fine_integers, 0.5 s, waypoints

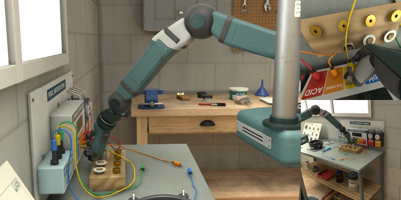R 475 600 88, 75 57 -35, -47 7 -88, 3, tips 18 33 106, 18 58 107, 6 45 63. Base. Camera -766 606 463, 97 -19 -17, -19 -98 0
47451,60038,8750,-15690,11566,-3802,328,1783,3331,10649,1832,5842,10721,624,4476,6264,0,0,0

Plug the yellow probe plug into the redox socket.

47278,58887,8769,-15556,11614,-3819,0,1746,3937,10346,1928,5146,10433,625,4453,6283,-1,0,2
